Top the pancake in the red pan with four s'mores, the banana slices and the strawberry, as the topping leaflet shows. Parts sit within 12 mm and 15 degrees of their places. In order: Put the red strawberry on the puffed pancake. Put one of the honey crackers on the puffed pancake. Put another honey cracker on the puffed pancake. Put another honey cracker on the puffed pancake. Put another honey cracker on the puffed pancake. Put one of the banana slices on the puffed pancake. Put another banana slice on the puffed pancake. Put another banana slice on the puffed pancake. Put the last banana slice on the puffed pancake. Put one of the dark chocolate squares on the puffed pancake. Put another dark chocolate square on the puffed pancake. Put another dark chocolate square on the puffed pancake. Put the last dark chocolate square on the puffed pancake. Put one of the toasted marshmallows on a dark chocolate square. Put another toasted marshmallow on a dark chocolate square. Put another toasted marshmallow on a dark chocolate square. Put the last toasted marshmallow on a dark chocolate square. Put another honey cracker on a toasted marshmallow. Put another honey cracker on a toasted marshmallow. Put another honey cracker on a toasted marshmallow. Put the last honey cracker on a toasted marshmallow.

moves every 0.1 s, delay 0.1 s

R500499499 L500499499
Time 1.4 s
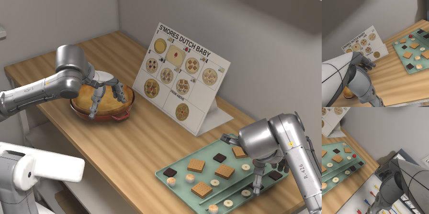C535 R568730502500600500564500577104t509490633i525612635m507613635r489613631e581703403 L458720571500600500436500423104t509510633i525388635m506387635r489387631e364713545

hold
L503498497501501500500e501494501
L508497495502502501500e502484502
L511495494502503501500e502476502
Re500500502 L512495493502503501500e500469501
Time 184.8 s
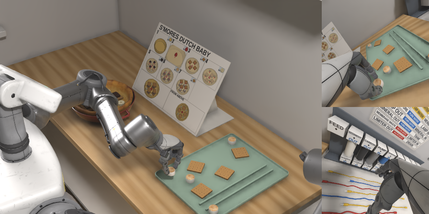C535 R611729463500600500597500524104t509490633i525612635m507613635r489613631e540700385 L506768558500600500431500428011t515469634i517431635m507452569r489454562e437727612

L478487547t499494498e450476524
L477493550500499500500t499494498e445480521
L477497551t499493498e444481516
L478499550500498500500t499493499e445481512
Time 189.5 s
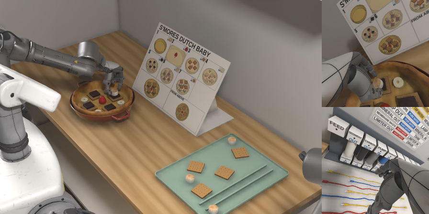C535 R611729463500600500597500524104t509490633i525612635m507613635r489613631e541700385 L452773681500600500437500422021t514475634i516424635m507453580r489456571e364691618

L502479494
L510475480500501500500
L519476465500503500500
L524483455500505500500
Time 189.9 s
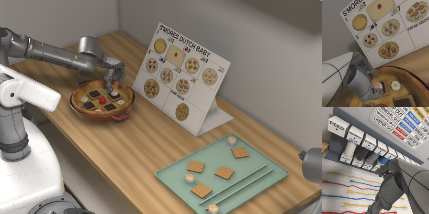C535 R611729463500600500597500524104t509490633i525612635m507613635r489613631e541700385 L455766675500600500436500423021t514475634i516424635m507453580r489456571e363687618

L526491451500508500500i500499500
L528497450500510500500
L528499450500511500500
L527499450499511500500
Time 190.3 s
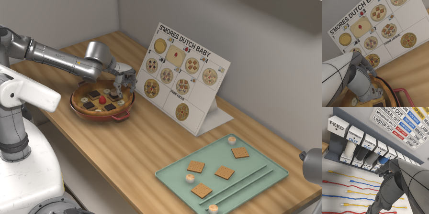C535 R611729463500600500597500524104t509490633i525612635m507613635r489613631e541700386 L467763655500600501428500431021t514475634i517423635m507453580r489456571e363687618

L527499450499511500500e515509506
L527499450499511500500
L527499450499511500500
L527499450499511500500
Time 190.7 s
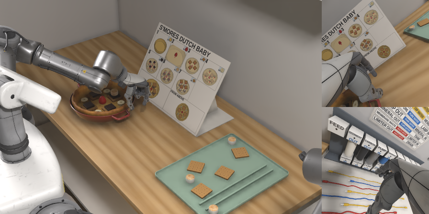C535 R611729463500600500597500524104t509490633i525612635m507613635r489613631e541700386 L479762634500600500417500444021t514475634i517423635m507453580r489456571e369691620

L527500450500510499500t500501500
L527499451500510499500
L527499450499511500500
L527499450499511500500
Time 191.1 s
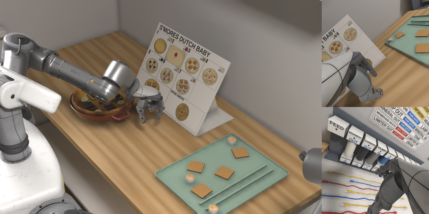C535 R611729463500600500597500524104t509490633i525612635m507613635r489613631e541700386 L491763613500600500410500457022t514476634i517423635m507453580r489456571e379699623

L527499450500511500500
L527499451500511500500e543518500
L526499451500511500500e544516498
L526500450500511499500e544516496
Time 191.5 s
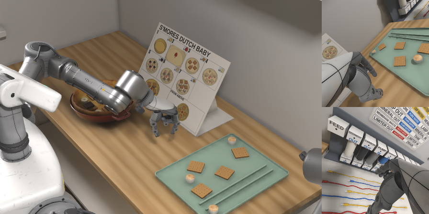C535 R611729463500600500597500524104t509490633i525612635m507613635r489613631e541700385 L503762592500600500404500472022t514476634i517423635m507453580r489456571e396707625

L526503450499510499500e546518493
L527505452499509500500
L525510453500508500500
L521516460500505500500
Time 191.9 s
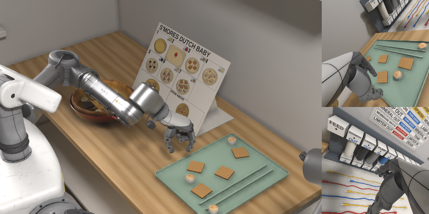C535 R611729463500600500597500524104t509490633i525612635m507613635r489613631e540700385 L515764572500600500401500486022t514476634i517423635m507453580r489456571e415714622

L516522468
L509521481
L503517492
L500509499
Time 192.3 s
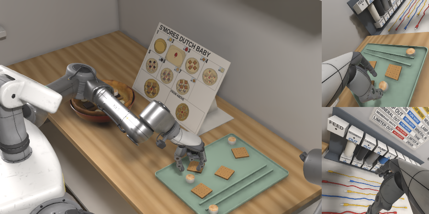C535 R611729463500600500597500524104t509490633i525612635m507613635r489613631e540700385 L522773560499600500401499489022t514476634i517423635m507453580r489456571e429724616

hold
L498499500500501499500
L498499500
hold
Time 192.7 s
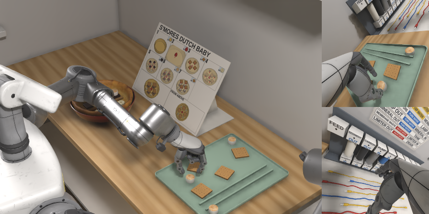C535 R611729463500600500597500524104t509490633i525612635m507613635r489613631e540700385 L522775560500600500401500490022t514476634i517423635m507453580r489456571e429726616

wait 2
L499500501
L498500501
L498499501
hold
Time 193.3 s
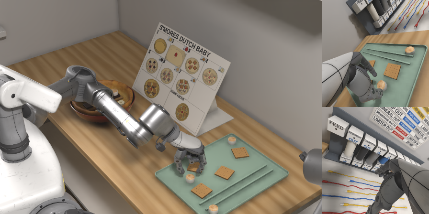C535 R611729463500600500597500524104t509490633i525612635m507613635r489613631e540700385 L522775560500600500401500490022t514476634i517423635m507453580r489456571e428726616

hold
hold
L499506500
L499512500
L499515500e501507497
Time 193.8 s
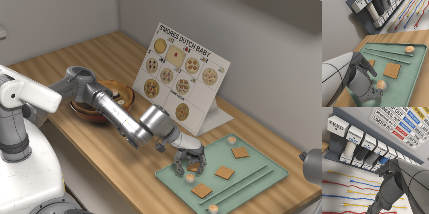C535 R611729463500600500597500524104t509490633i525612635m507613635r489613631e540700385 L522777560500600500401500490022t514476634i517423635m507453580r489456571e428726616

L499515500
L499511501
L498507500
L499503500
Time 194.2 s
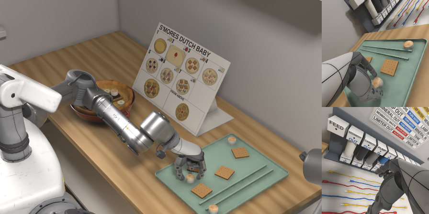C535 R611729463500600500597500524104t509490633i525612635m507613635r489613631e540700385 L522782560500600500401500490022t514476634i517423635m507453580r489456571e427730615

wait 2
Lt500498500i499501500
L498499500t501495500i500505500
Lt501492500i500508500
Lt501496500i500505500
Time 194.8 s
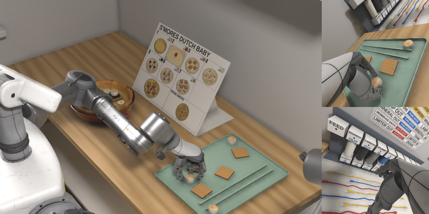C535 R611729463500600500597500524104t509490633i525612635m507613635r489613631e540700385 L522783560500600500401500490019t515474634i516424635m507453580r489456571e427730615

Lt501497500i500505500
Li500503499
Lt500494498i501507498m500500497r500500497
Lt500493498
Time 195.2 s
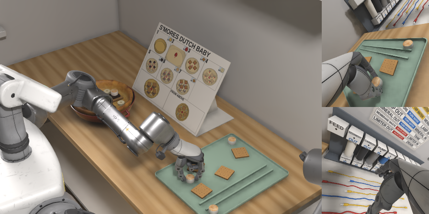C535 R611729463500600500597500524104t509490633i525612635m507613635r489613631e540700385 L522783560500600500401500490013t515471634i516429635m507453580r489456571e427730615

L499499500t501492498i501507498m500500496r500500497
L499498500t500493499m500500497r500500497
L499496500t500493499i501506499m500500497r500500497
L499494500t500493499m500500497r500500497
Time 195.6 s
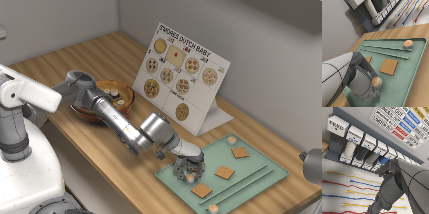C535 R611729463500600500597500524104t509490633i525612635m507613635r489613631e540700385 L522782560500600500401500490011t515469634i517430635m507453575r489456567e427730615

L499492500t500494499m500500497r500499497
L499489500t500494499m500500497
L498487500
L499486500t500494498m500499498r500499498
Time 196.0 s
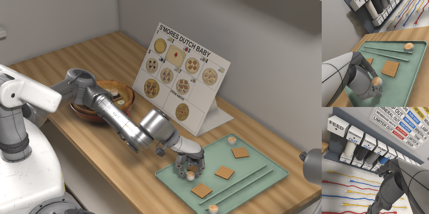C535 R611729463500600500597500524104t509490633i525612635m507613635r489613631e540700385 L522779560500600500401500490011t515469634i517430635m507453571r489455563e428728615

L499487501
L499491501
hold
hold
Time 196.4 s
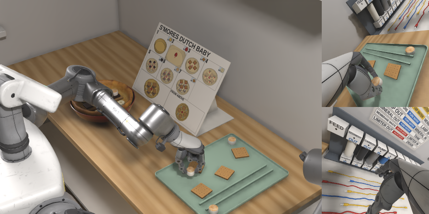C535 R611729463500600500597500524104t509490633i525612635m507613635r489613631e540700385 L522775560500600500401500490011t516468634i517430635m507452570r489454562e428726616

hold
L498490500
L496480503
L488474515
L478474529500501500500e469471516
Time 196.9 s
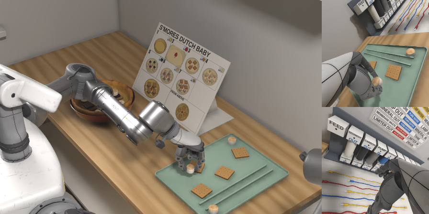C535 R611729463500600500597500524104t509490633i525612635m507613635r489613631e540700385 L521771561500600500401500490011t516468634i517430635m507452570r489454562e428723617

L470481539500504500500
L467489544500506500500
L466495546499507500500
L466498546499508501500
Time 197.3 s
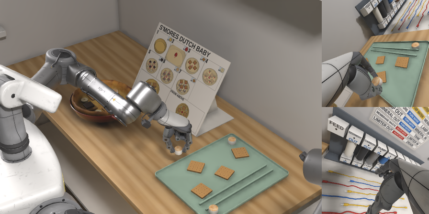C535 R611729463500600500597500524104t509490633i525612635m507613635r489613631e540700385 L511763575501600500400501495011t516468634i517430635m507452570r489454562e410712623

L466499546500508501500
L467499545500508500500
L467499545500508500500
L466499545500507500500
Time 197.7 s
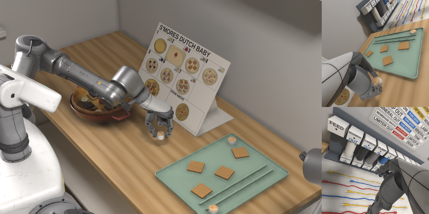C535 R611729463500600500597500524104t509490633i525612635m507613635r489613631e540700385 L496763595500600500400500507011t516468634i517430635m507452570r489454562e387700624

L466499545500507500500
L467499544500508501500
L467500544500508501500
L467500545500508501500
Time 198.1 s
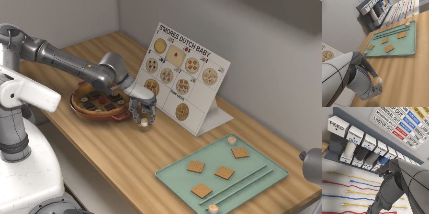C535 R611729463500600500597500524104t509490633i525612635m507613635r489613631e541700385 L482763614500600500402500518011t516468634i517430635m507452570r489454562e372689621

L467500545500508501500
L467499544500508501500
L466500543500508501500t500495499i501506498
L466501543500508501500e500499500
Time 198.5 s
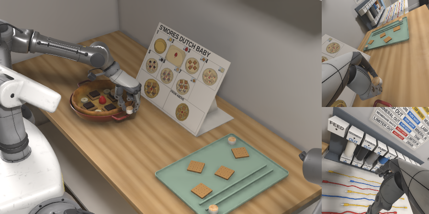C535 R611729463500600500597500524104t509490633i525612635m507613635r489613631e541700385 L468763633500600500404501529011t516468634i517430635m507452570r489454562e365684618

L468504543500507501500
L470506541500506501500
L474512534500504501500
L479516527
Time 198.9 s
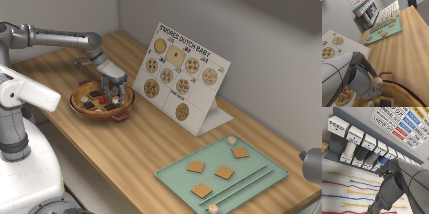C535 R611729463500600500597500524104t509490633i525612635m507613635r489613631e541700385 L454764652501600500408501539011t515468634i517431635m507452570r489454562e365684618

L487520515501501501500
L494520505
L498516501
L500511499t500496499i500504499
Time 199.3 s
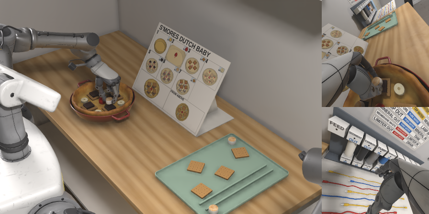C535 R611729464500600500597500524104t509490633i525612635m507613635r489613631e540700385 L448773660500600500409500540011t515469634i517431635m507452570r489454562e366689619

L499505498500500500500t500499500i500501500
Lt500501500i500499500
hold
Lt500501500i500499500
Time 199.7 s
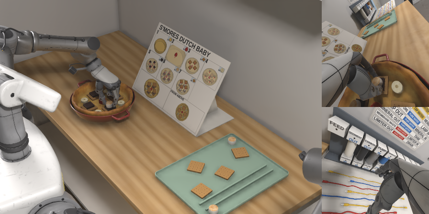C535 R611729464500600500597500524104t509490633i525612635m507613635r489613631e541700385 L448776660500600500409500540012t515469634i517430635m507452570r489454562e367690620

Lt500501500
Lt499503500i500497500
hold
Lt499503500m500500501r500500501
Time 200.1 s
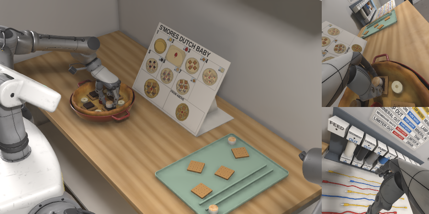C535 R611729463500600500597500524104t509490633i525612635m507613635r489613631e541700385 L448776660500600500409500540015t515471634i517428635m507452570r489454562e367690620

Li500498500m500501505r500501505
Lm499500506r500501506
Lt500501500i500498500m499500506r500501506
Li499498500m500501505r500501505
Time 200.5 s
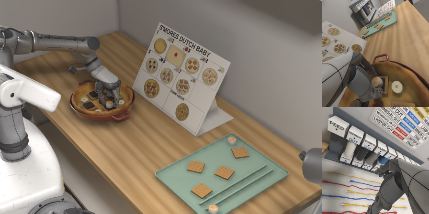C535 R611729463500600500597500524104t509490633i525612635m507613635r489613631e541700385 L448776660500600500409500540019t515474634i517425635m507452574r489455566e367690620

Lm500500502
Lm500500502
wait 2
L500499499m500500501
L500499498
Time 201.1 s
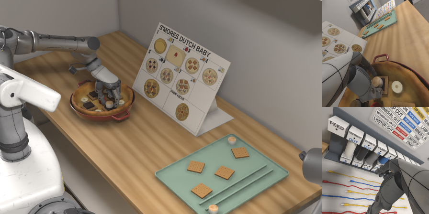C535 R611729463500600500597500524104t509490633i525612635m507613635r489613631e541700385 L448776660500600500409500540021t514475634i516423635m507453579r489456571e367690620

hold
hold
hold
L500488499
L503478497
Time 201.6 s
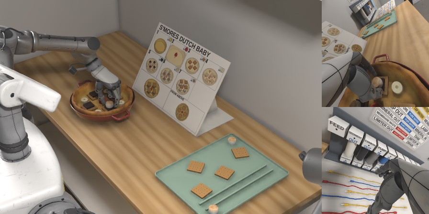C535 R611729463500600500597500524104t509490633i525612635m507613635r489613631e541700385 L448776659500600500409500540021t514475634i516423635m507453580r489456571e367690620

L515471488
L529472478
L540479472500499500500e513497503
L545488469500498500500t500501500
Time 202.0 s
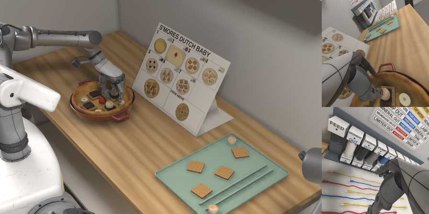C535 R610729463500600500597500524104t509490633i525612635m507613635r489613631e540700385 L454766655500600500409500540021t514475634i516423635m507453580r489456571e367687619

L547494468500497500500
L546498468500497499500
L546499467500497499500
L546499467
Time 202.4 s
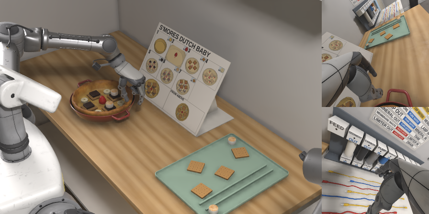C535 R611729463500600500597500524104t509490633i525612635m507613635r489613631e541700386 L474763642499600500407500537021t514476634i516423635m507453580r489456571e375689621

L547499468501498499500
L548499469501497499500e538510505
L548499470500497499500e540509503
L549499472500497499500t500501500i500499500
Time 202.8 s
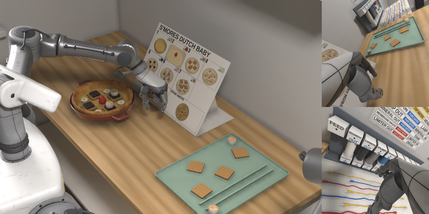C535 R611729463500600500597500524104t509490633i525612635m507613635r489613631e541700385 L495763629499600500406499533021t514476634i516423635m507453580r489456571e388693624

L549500474500497499500
L550499476501497499500
L551500479501497499500
L553500482
